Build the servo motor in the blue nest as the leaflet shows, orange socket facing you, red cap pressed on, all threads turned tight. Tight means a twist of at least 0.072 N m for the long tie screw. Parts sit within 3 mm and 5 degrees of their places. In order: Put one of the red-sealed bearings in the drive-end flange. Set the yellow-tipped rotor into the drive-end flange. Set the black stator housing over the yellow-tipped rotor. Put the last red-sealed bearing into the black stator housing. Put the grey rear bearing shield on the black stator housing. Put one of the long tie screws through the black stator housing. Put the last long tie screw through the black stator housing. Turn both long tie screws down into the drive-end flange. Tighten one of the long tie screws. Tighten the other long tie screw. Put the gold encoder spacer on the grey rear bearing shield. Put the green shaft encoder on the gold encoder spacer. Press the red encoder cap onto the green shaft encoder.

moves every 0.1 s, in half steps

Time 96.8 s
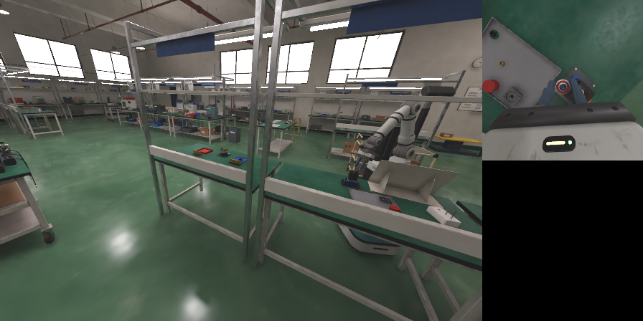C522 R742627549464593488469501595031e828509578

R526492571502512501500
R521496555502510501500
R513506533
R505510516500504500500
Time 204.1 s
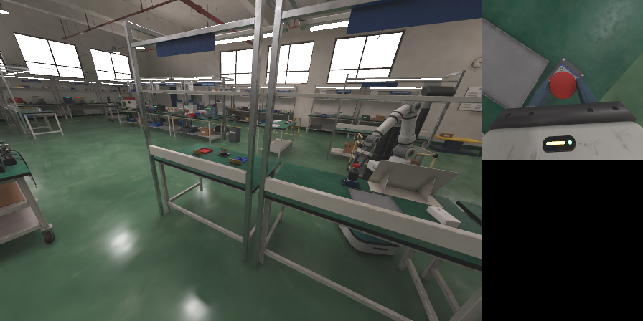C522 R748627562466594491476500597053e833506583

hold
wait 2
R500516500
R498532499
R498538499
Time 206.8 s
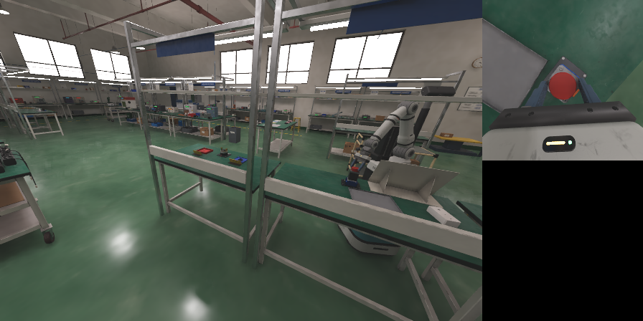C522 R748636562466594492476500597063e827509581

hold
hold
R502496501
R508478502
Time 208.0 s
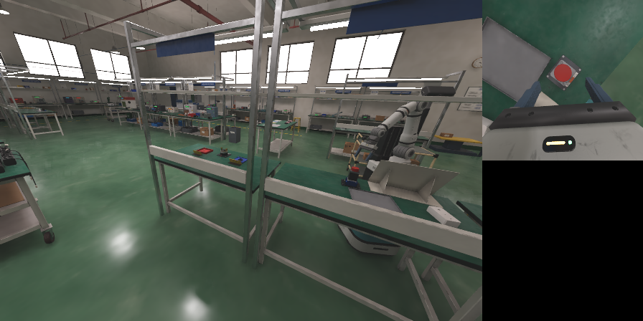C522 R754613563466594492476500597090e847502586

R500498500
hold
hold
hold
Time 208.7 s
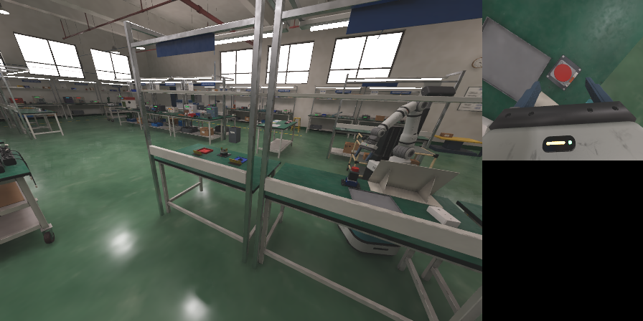C522 R754612563466594492476500597090e848502586

done
